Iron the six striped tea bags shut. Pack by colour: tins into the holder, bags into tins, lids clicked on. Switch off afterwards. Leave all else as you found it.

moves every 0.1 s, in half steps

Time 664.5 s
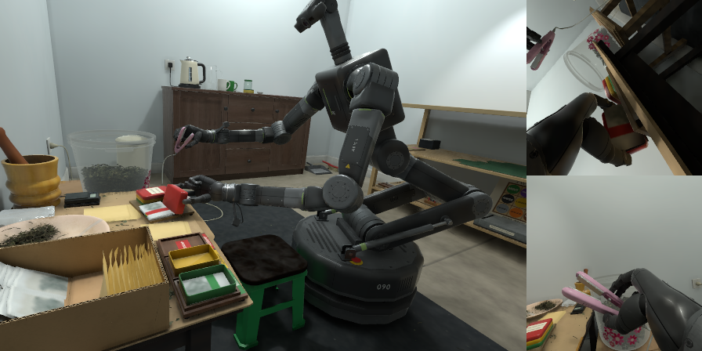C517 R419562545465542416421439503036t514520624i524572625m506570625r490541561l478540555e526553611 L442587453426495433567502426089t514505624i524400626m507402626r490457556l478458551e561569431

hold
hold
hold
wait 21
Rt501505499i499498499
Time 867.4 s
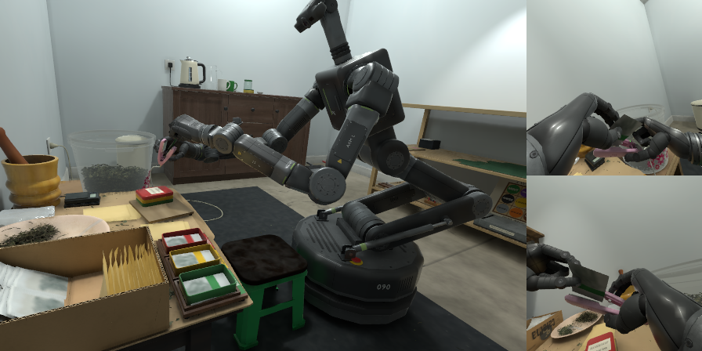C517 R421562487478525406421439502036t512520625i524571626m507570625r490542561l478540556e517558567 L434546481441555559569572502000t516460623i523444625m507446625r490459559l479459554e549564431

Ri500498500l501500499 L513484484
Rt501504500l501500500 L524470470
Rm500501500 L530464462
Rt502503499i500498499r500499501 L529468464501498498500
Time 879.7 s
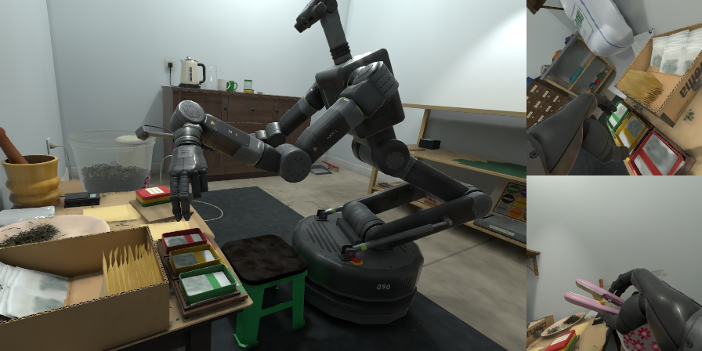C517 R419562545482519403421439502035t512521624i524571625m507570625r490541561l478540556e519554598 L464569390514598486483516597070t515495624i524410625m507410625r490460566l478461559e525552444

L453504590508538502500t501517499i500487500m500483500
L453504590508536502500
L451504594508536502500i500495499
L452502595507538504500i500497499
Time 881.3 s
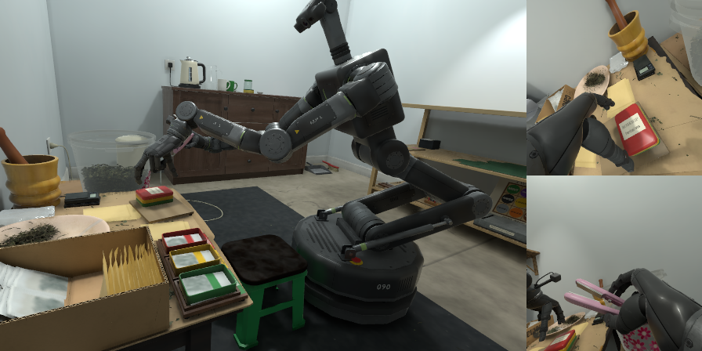C517 R418562545482519403421439502035t512521624i524571625m507570625r490541561l478540556e519554599 L422577465501600500573499568096t515512623i524394624m507393625r490460566l478461559e515544458

L490506518e494490499
L498502504
hold
hold
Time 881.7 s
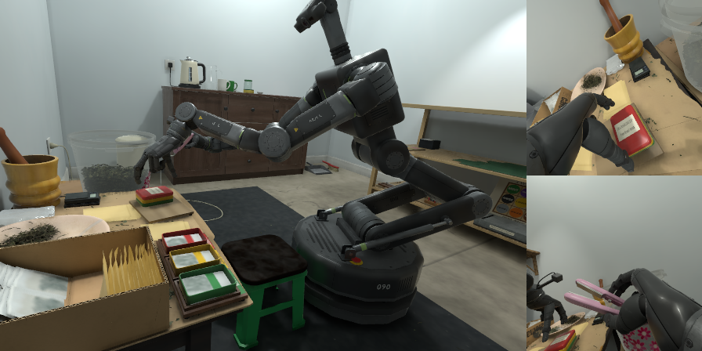C517 R419562545482519403421439502035t512521624i524571625m507570625r490541561l478540556e519554599 L421577467500600500574500567096t515512623i524394624m507393625r490460566l478461559e514543458

hold
hold
hold
L501500498
hold
L501500498
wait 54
L495524497499502502500
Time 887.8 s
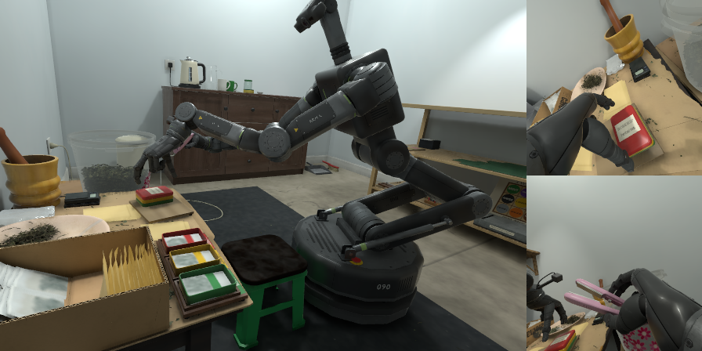C517 R419562545482519403421439502035t512521624i524571625m507570625r490541561l478540556e519554599 L421578466500600500574500567096t515512623i524394624m507393625r490460566l478461559e514543458

L488546493e496496498
L489548494497502501500e496494495
L495532497e497494494
L501522498
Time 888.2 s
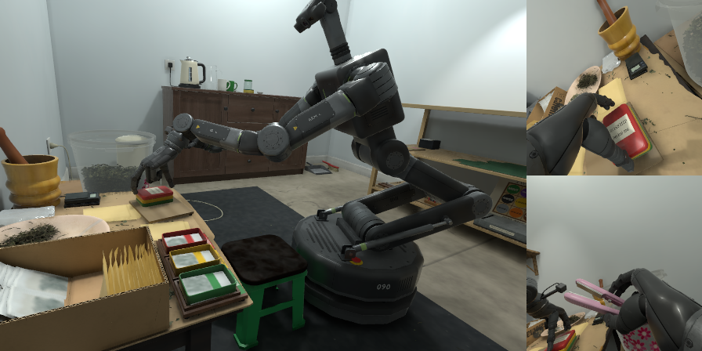C517 R419562545482519403421439502035t512521624i524571625m507570625r490541561l478540556e519554599 L419587465499600499575501566096t515512623i524394624m507393625r490460566l478461559e514542458

L501516498
L501516498
L502514501
hold
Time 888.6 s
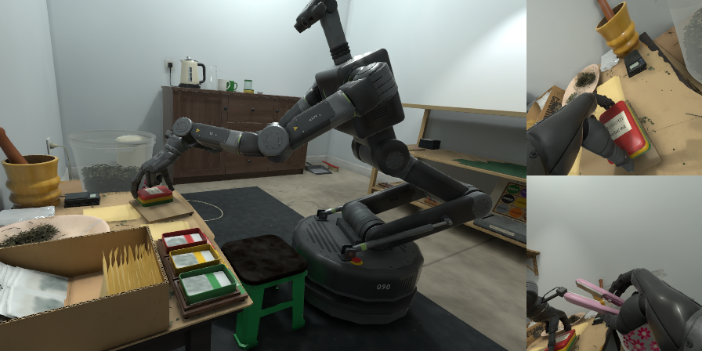C517 R419562545482519403421439502035t512521624i524571625m507570625r490541561l478540556e519554599 L419589465499600499575501566096t515512623i524394624m507393625r490460566l478461559e514542458

hold
Lt500495501i500504501m500503500
L501502498t500493501m500505500
Lt500498501
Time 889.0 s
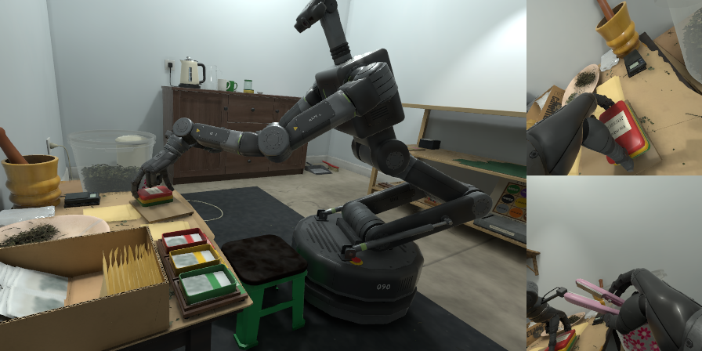C517 R419562545482519403421439502035t512521624i524571625m507570625r490541561l478540556e519554599 L419589465499600499575501566096t515512623i524395624m507396625r490460566l478461559e514542458

Li500503501m500501500
Lt500491504i500506502m500502501r500500499
Lt500485504i500509503m500505501r500500497l501499498
Lt500481504i499511503m500508501
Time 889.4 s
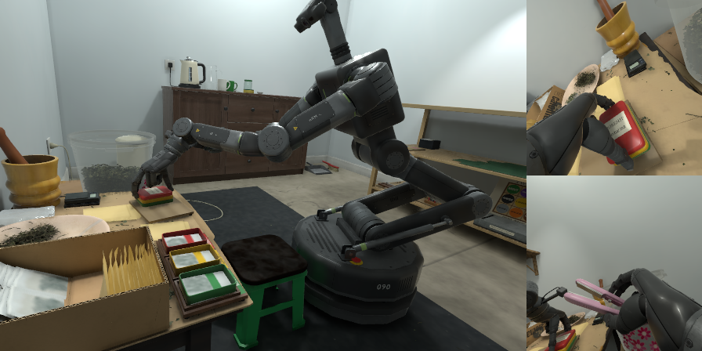C517 R419562545482519403421439502035t512521624i524571625m507570625r490541561l478540556e519554599 L418589465499600499575501566096t515511623i524396625m507397626r490460564l479461558e514542458

Lr500500497l501499497
Lr500500497
Li500511502l500500498
Lr500500497l500500498
hold
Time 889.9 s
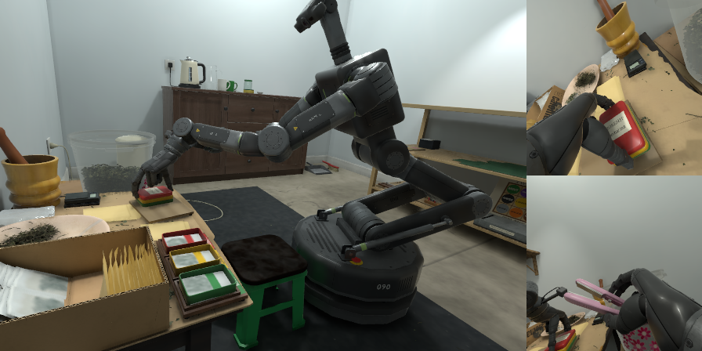C517 R419562545482519403421439502035t512521624i524571625m507570625r490541561l478540556e519554599 L418589465499600499575501566096t515510624i524397625m507398626r490460560l479460555e514542458

Lr500500497l500499498
hold
Lr500499497l500499498
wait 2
Lr499499499l500499499
hold
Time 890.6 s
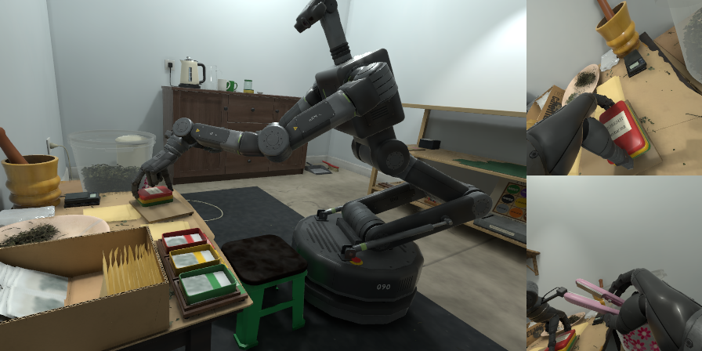C517 R419562545482519403421439502035t512521624i524571625m507570625r490541561l478540556e519554599 L418589465499600499575501566096t515510624i524397625m507398626r490458557l478458552e514542458

L506486494
L510456485
L524440465499504502500
L539450442496506503500
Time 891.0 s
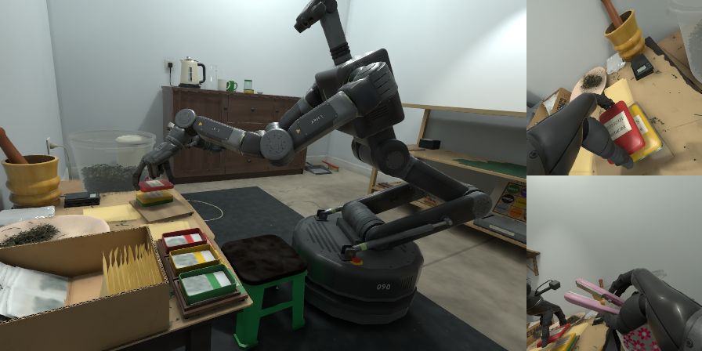C517 R419562545482519403421439502035t512521624i524571625m507570625r490541561l478540556e519554599 L422580460498600498576502564096t515510624i524397625m507397626r490458556l478458551e516544453

L553470417495508502500
L560482408496510500500
L565488403496510500500e558526411
L564494400494510499500
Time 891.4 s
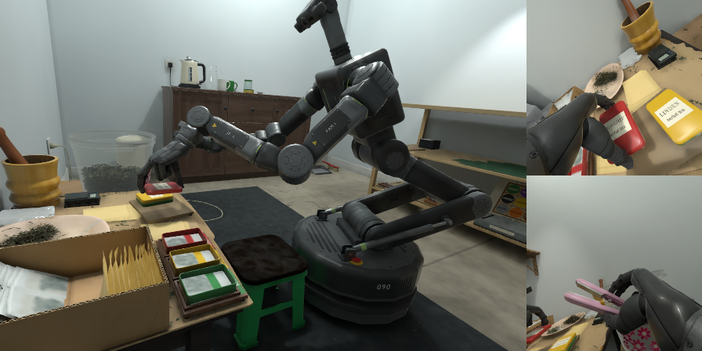C517 R419562545482519403421439502035t512521624i524571625m507570625r490541561l478540556e519554599 L435577441497600494581506559096t515510624i524397625m507397626r490458556l478458551e527552436

L566498397493510501500
L567500400495508502500
L565502403496508500500
L562506404496508500500t501484503i499511502r500499499
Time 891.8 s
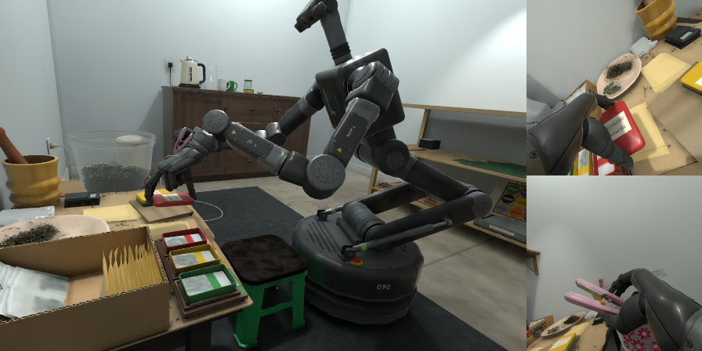C517 R419562545482519403421439502035t512521624i524571625m507570625r490541561l478540556e519554598 L449577419496599490584508553096t515510624i524397625m507397626r490458556l478458551e543554419

L559514409496508500500e574490431
L553520420496508500500
L543520435
L530516455497502501500
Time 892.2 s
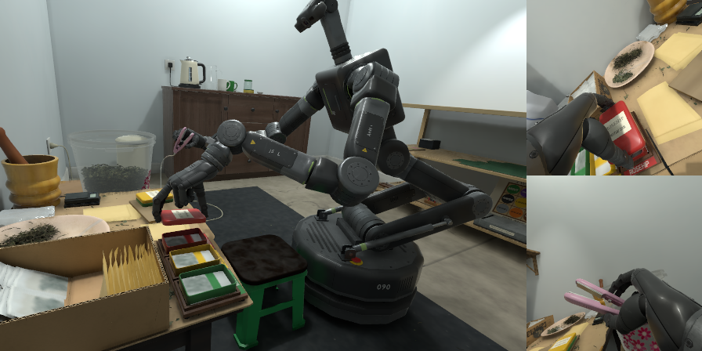C517 R419562545482519403421439502035t512521624i524571625m507570625r490541561l478540556e519554598 L459580404496599488587510549096t515510624i524398625m507398626r490457556l478458551e558552407

L517510473
L509506489500502500500
hold
hold
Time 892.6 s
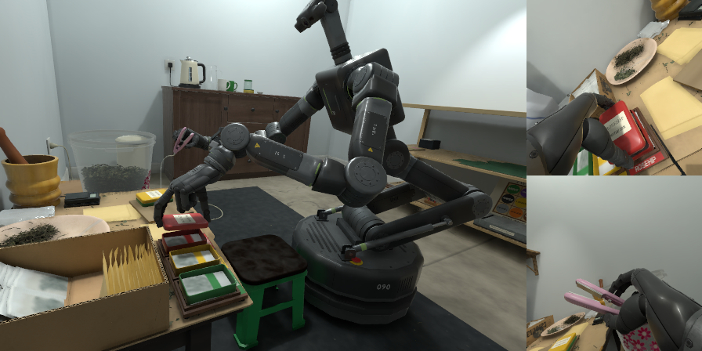C517 R419562545482519403421439502035t512521624i524571625m507570625r490541561l478540556e519554598 L461581401495599488587510548096t515510624i524398625m507398626r490457556l478458551e561552405

hold
hold
hold
L501500503
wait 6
L502502501
hold
hold
hold
hold
hold
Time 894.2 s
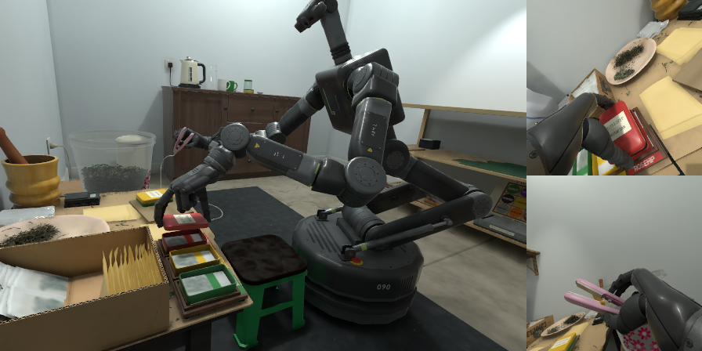C517 R419562545482519403421439502035t512521624i524571625m507570625r490541561l478540556e519554598 L461581402496599488587510548096t515510624i524398625m507398626r490457556l478458551e561552406

L502520501
L504538502498500499500
L505538503
L502522501
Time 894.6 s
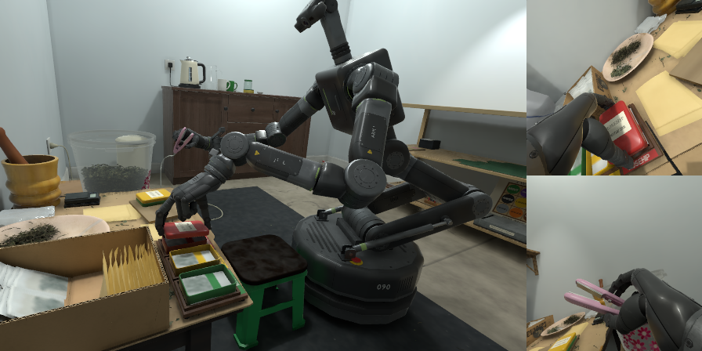C517 R419562545482519403421439502035t512521624i524571625m507570625r490541561l478540556e519554598 L461587402496599487587510548096t515510624i524398625m507398626r490457556l478458551e562554407

L504512497501500503500
L506506494503498504500
L505504491509498505500t501485503m499507500
L504504493514500508500
